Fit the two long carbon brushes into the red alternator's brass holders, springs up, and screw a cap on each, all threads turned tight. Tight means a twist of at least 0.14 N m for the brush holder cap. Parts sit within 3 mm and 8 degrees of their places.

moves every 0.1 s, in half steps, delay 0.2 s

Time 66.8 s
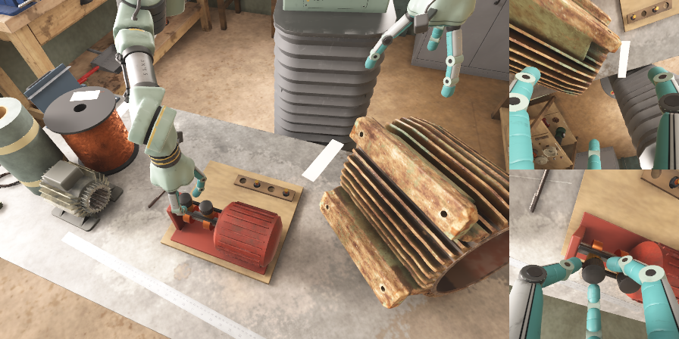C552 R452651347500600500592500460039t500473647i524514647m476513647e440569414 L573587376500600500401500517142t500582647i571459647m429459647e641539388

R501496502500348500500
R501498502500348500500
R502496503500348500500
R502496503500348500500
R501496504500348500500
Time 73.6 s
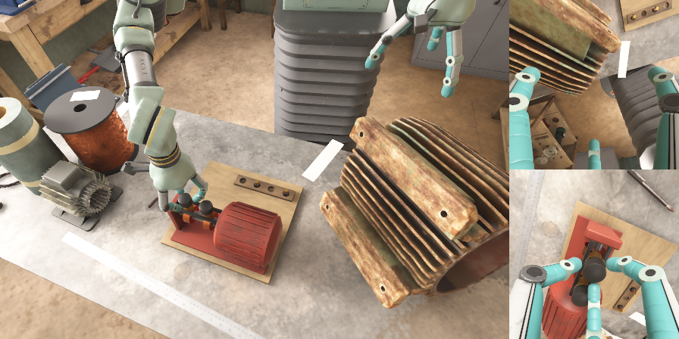C552 R452651347500600500541499591037t500473647i523513646m477513646e441568413 L572587376500600500401500517142t500582647i571459647m429459647e641539388

R502496503500350500500
R502496503499350498500
R502496503499350498500
R499498503499352498500
R499498503500356500500
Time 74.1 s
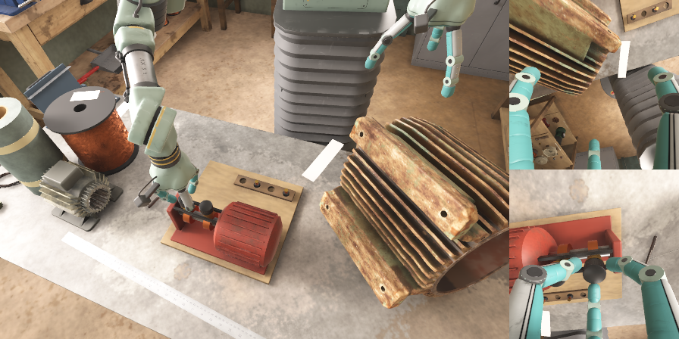C552 R452651347500600501432500573037t500473647i523513646m477513646e441567413 L573587376500600500401500517142t500582647i571459647m429459647e641539388

R499502503500376500500t500504499i495497499m504498499
R502502503500402500500t500503500i497499500m502499500
R502502503500440500500t500504500i496498500m503498500
R502500503498470501500t500504501i497498501m503498501
Rt500504500i496498500
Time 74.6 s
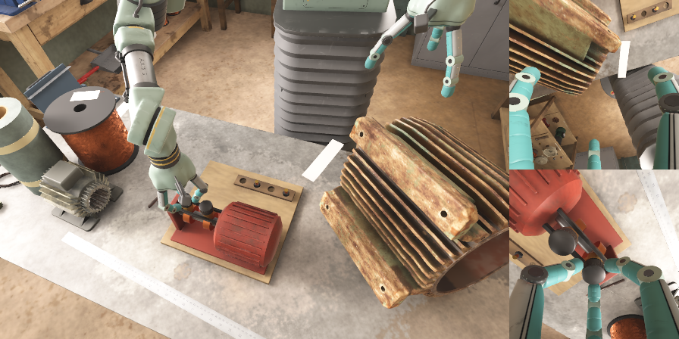C552 R452651347500600501400500492032t500476646i520512646m479512646e442567413 L572587376500600500401500517142t500582647i571459647m429459647e641539388

R501498502500502500500t500501500i499499500m501500500
R501498502500520500500t500506497i492495496m508496496
R501498502500542500500t500512494i485491491m515491491
R501498502500580500500t500516492i480488488m520488489
R501496502500614500500
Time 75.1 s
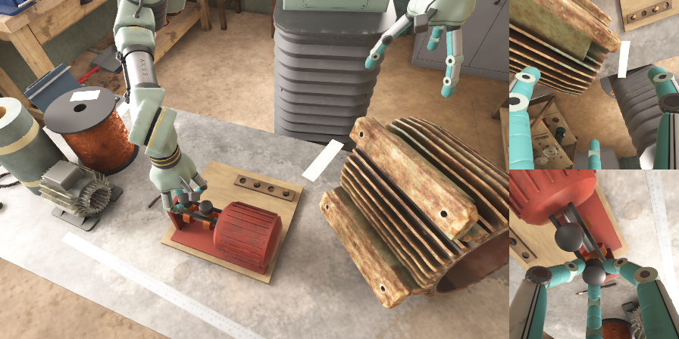C552 R452652347500600500401500487027t500478647i518511647m481511647e442567413 L573587376500600500401500517142t500582647i571459647m429459647e641539388

R502496503500636500500i481490489
R502496503500646500500
R502496503500646500500e508502494
R502496503500648500500
R502496503498648501500
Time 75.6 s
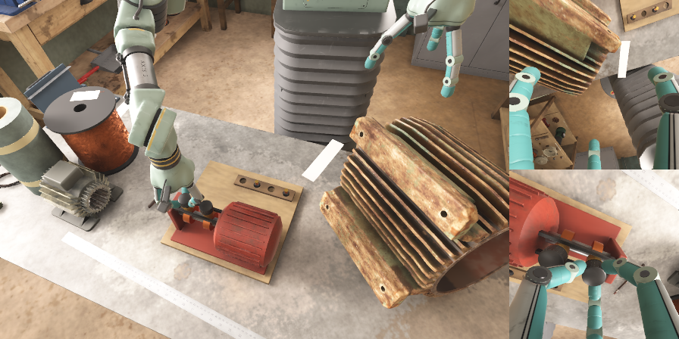C552 R452652347500600500418500558025t500480646i517509646m482511646e441568413 L572587376500600500401500517142t500582647i571459647m429459647e641539388

R502496503499648503500
R501496502500648500500m517487490
R501496502500648500500
R501496502500648500500i480491489
R503496501500648500500
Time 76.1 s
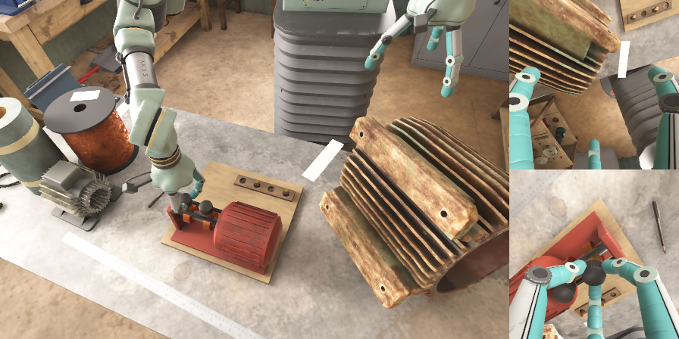C552 R452652347500600500520500598025t500480646i518509646m482511646e441568413 L572587376500600500401500517142t500582647i571459647m429459647e641539388

R503496501500648500500
R503496501500648500500
R503496501500646500500
R503496501500646500500
R501496502500648500500
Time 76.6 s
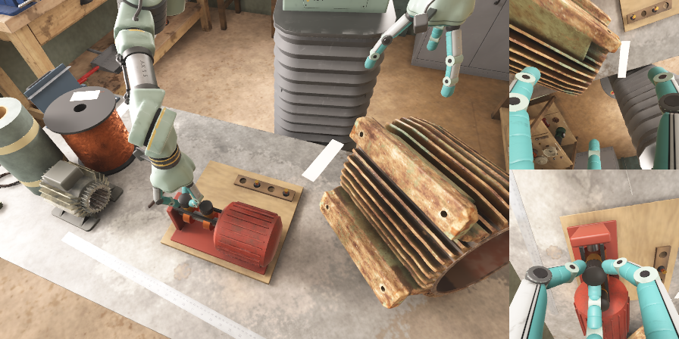C552 R452652347500600500591500541025t500480646i517510646m482511646e441569413 L572587376500600500401500517142t500582647i571459647m429459647e641539388

R501496502500648500500
R501496502500648500500
R501496502500644500500
R501496502500624500500i480492489m517486489
R501496502500598500500
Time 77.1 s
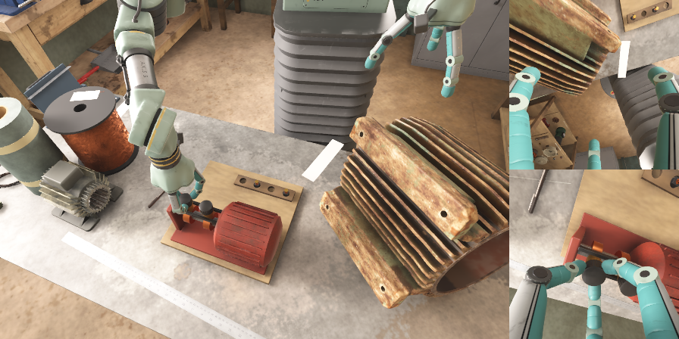C552 R452652347500600500574500433025t500480646i517510646m482511646e440571414 L572587376500600500401500517142t500582647i571459647m429459647e641539388

R500496500500560500500
hold
hold
hold
R501496502498500501500
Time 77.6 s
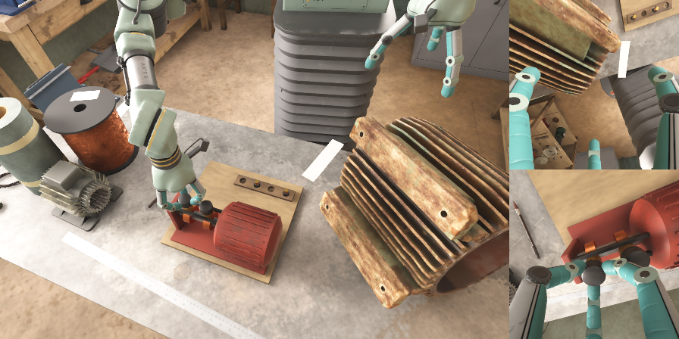C552 R452652347501600501528500404025t500479646i517510646m482510646e440572414 L573587376500600500401500517142t500582647i571459647m429459647e641539388

hold
hold
hold
Rt500508497i490495496m509493496
R498496501500498500500t500499500i499500500m501500500
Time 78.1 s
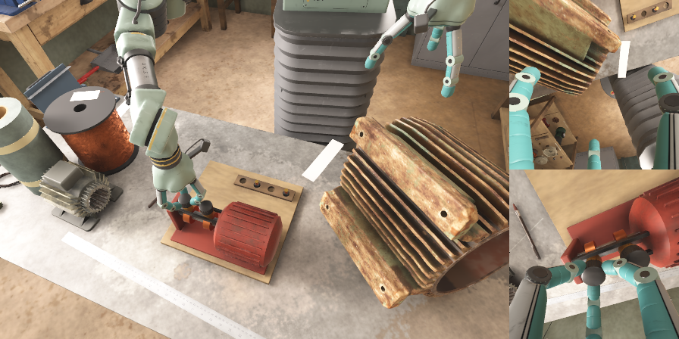C552 R452652347500600500528500404025t500479646i517510646m482510646e440572414 L573587376500600500401500517142t500582647i571459647m429459647e641539388

Rt500499500i501501500m499501500
R499496503500498500500t500498500i502502500m498501500
R501494502500486500500t500497499i502502499m497501499
R502492503500464500500m497501500
R502490503500426500500t500499500m498501500
R502492503500390500500i502501500
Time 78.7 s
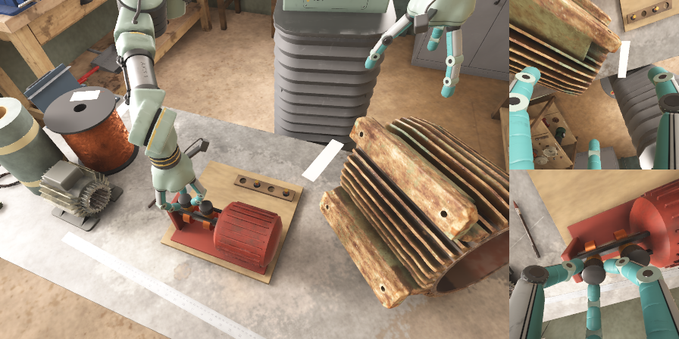C552 R452652347500600500532500405032t500475646i520512646m479512646e440571414 L572587376500600500401500517142t500582647i571459647m429459647e641539388

R501494504500364500500t500499501i502501501m499501501e509492492
R502496503500354500500i502501501
R502496503500352500500
R501498502500352500500t500499500
R501498502500352500500i501500500
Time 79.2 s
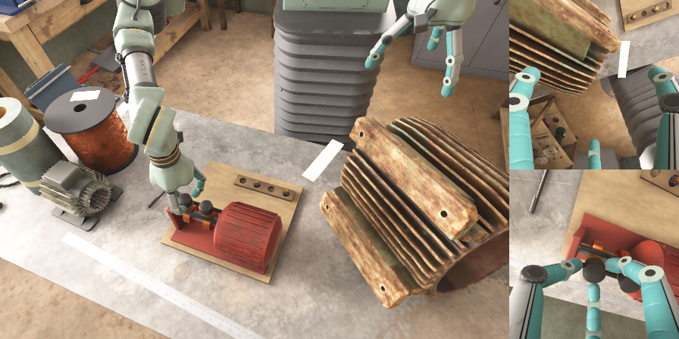C552 R452651347500600500595500468036t500474646i522513646m477513647e441569414 L572587376500600500401500517142t500582647i571459647m429459647e641539388

R501496502500350500500
R502496503500350500500
R502496503500350500500
R502496503500352500500
R499498503500352500500
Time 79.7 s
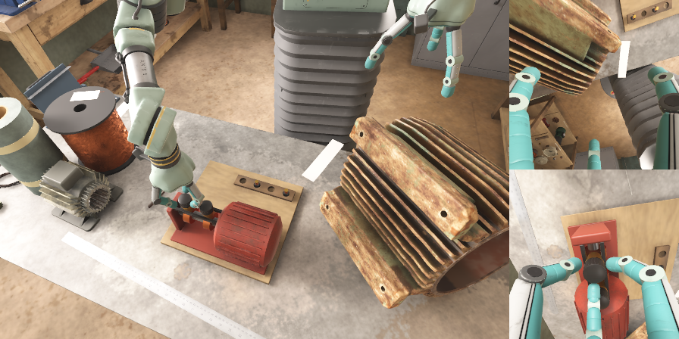C552 R452651347500600501574500567037t500473646i523513646m477513647e441568413 L572587376500600500401500517142t500582647i571459647m429459647e641539388

R499498503500352500500
R499498503500352500500
R502496503499352498500
R502496503499350498500
R502496503499350498500
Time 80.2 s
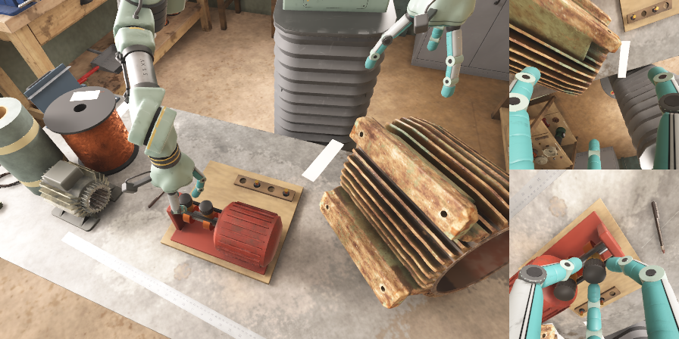C552 R452651347500600501478499598037t500473646i523513646m477513647e441568413 L572587376500600500401500517142t500582647i571459647m429459647e641539388

R499496503500350500500
R501498502500352500500
R501500502500356500500m501500500
R502502503500376500500t500503499i495498498m505497498
R501504504500402500500t500503500i497499500m503498500
